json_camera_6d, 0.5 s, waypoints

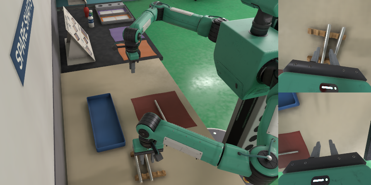R -39 -133 1300, 0 76 65, -27 -62 73, 30. L 33 275 936, 0 77 64, -98 12 -14, 32. Base. Camera 847, 0 -76 -65
{"right": {"position": [-0.039, -0.133, 1.300], "rotation": [-0.962, 0.172, -0.210, -0.272, -0.623, 0.734], "gripper": 0.030}, "left": {"position": [0.033, 0.275, 0.936], "rotation": [0.181, 0.629, -0.756, -0.983, 0.115, -0.139], "gripper": 0.032}, "base": [0.000, 0.000, 0.000]}

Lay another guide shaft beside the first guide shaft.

{"right": {"position": [-0.039, -0.133, 1.301], "rotation": [-0.960, 0.176, -0.217, -0.280, -0.622, 0.731], "gripper": 0.030}, "left": {"position": [0.034, 0.280, 0.940], "rotation": [0.181, 0.629, -0.756, -0.983, 0.114, -0.141], "gripper": 0.032}, "base": [0.000, 0.000, 0.000]}
